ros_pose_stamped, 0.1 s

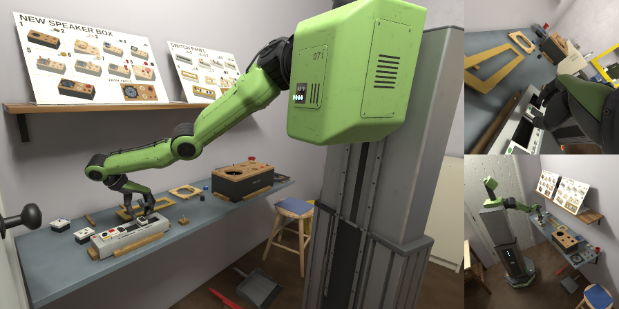R 418 -464 846, -9 14 -99, -93 -37 3, 29, tips 15 24 124, 24 69 125, 7 69 125, -10 40 65. Base. Camera 455 365 1271, -41 -88 -25, -91 42 3
pose: {position: {x: 0.4183, y: -0.4645, z: 0.8459}, orientation: {x: -0.825, y: 0.559, z: 0.076, w: 0.035}}
gripper: {position: 0.0293}
thumb: {thumb_x: 0.0154, thumb_y: 0.0244, thumb_z: 0.1242}
index: {index_x: 0.0240, index_y: 0.0688, index_z: 0.1254}
middle: {middle_x: 0.0070, middle_y: 0.0687, middle_z: 0.1248}
ring: {ring_x: -0.0100, ring_y: 0.0404, ring_z: 0.0655}
base: {forward: 0.0000, left: 0.0000, turn_left: 0.000}

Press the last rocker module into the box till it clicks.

pose: {position: {x: 0.4180, y: -0.4643, z: 0.8459}, orientation: {x: -0.825, y: 0.559, z: 0.075, w: 0.036}}
gripper: {position: 0.0295}
thumb: {thumb_x: 0.0193, thumb_y: 0.0264, thumb_z: 0.1242}
index: {index_x: 0.0240, index_y: 0.0728, index_z: 0.1254}
middle: {middle_x: 0.0060, middle_y: 0.0697, middle_z: 0.1258}
ring: {ring_x: -0.0100, ring_y: 0.0404, ring_z: 0.0663}
base: {forward: 0.0000, left: 0.0000, turn_left: -0.001}
